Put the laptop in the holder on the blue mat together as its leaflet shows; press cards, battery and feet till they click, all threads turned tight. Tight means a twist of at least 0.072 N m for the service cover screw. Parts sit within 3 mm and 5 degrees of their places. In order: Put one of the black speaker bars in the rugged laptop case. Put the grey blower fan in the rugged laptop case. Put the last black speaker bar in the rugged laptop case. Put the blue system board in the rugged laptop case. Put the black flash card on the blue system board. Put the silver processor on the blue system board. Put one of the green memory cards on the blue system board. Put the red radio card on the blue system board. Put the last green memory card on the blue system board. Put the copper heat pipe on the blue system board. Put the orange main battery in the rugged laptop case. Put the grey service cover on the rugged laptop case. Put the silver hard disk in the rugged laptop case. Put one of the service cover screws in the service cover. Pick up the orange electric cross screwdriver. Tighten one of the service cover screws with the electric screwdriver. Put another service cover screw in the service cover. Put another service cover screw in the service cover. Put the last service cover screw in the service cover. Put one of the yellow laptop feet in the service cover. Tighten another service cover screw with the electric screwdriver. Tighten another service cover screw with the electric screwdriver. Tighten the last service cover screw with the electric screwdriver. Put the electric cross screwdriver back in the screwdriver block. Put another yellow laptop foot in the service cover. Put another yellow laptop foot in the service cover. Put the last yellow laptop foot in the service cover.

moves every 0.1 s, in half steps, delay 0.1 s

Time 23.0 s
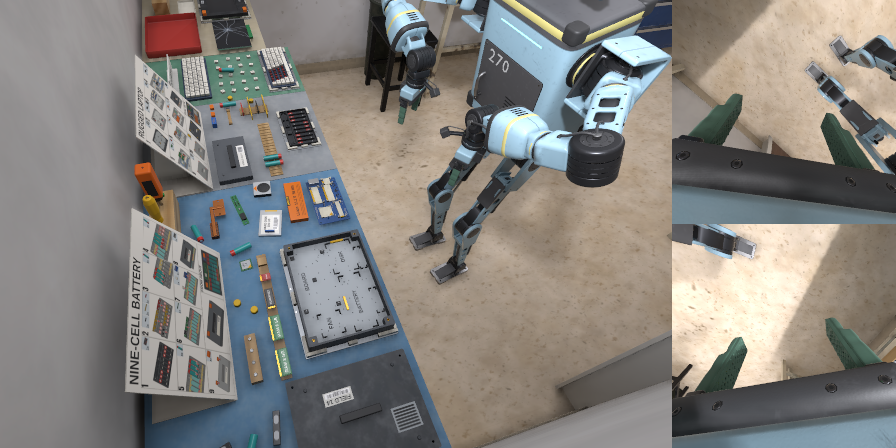C554 R578718533500600500441500419090e555633600 L610718461500600501559500580090e644635396

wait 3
B501501500
B503503498
B506506496
R501500498500502500500 B509509494
B512512492
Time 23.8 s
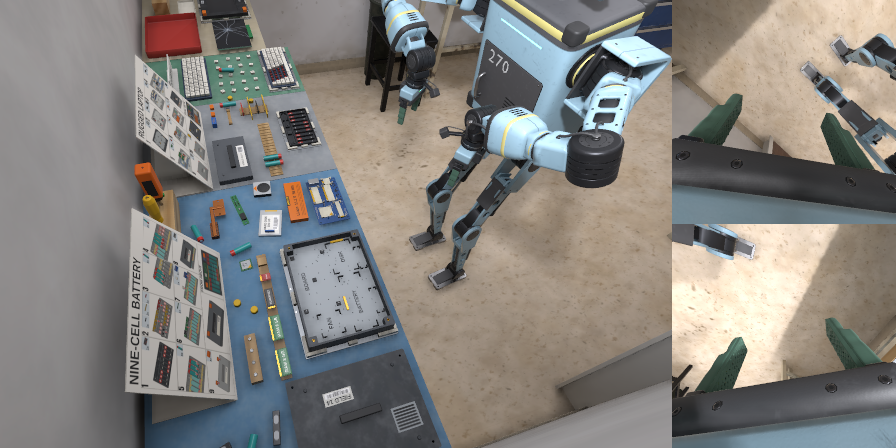C554 R577718533500600500440500420090e555633599 L609718459500600500560500580090e642635394

R498500499500500500500 B515515490
R498500499 B518518488
B521520486
B524523484
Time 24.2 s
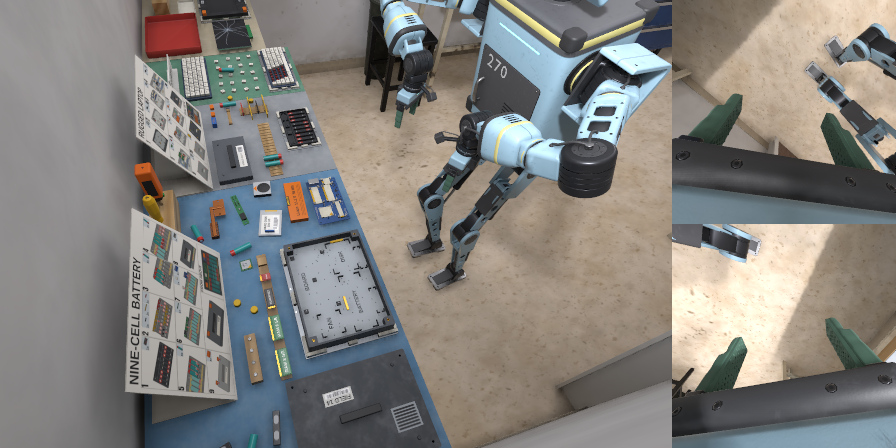C554 R574718527500600500437499422090e554633595 L603718453500600500562500578090e635635387

B526525483
B528527481
B530529480
B532531479
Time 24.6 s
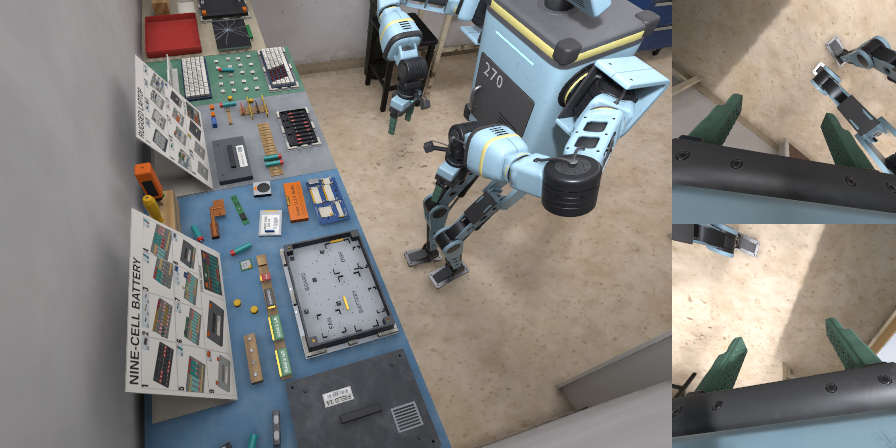C554 R568718517500600500433499425090e551633586 L593718441500600500566500575090e621635374

B534533478
B536535476
B537536476
B538536475
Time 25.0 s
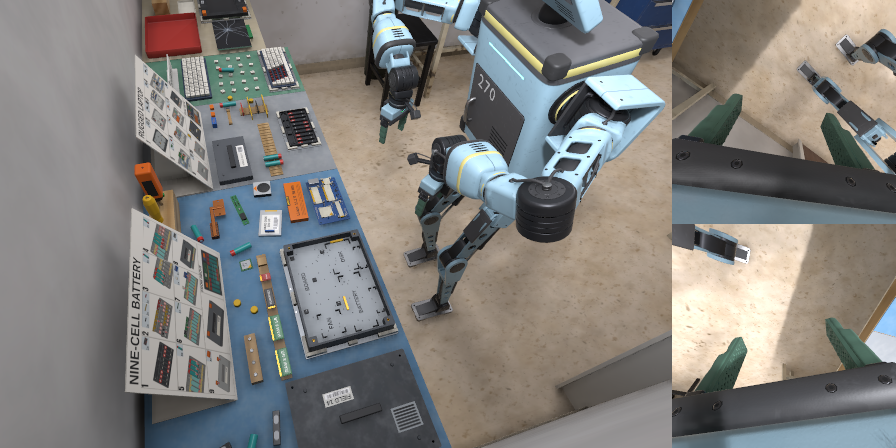C554 R559718505500600500428499430090e547633574 L579718427500600500571500570090e602635358

B539537475
B539537474
B539537474
B539538474
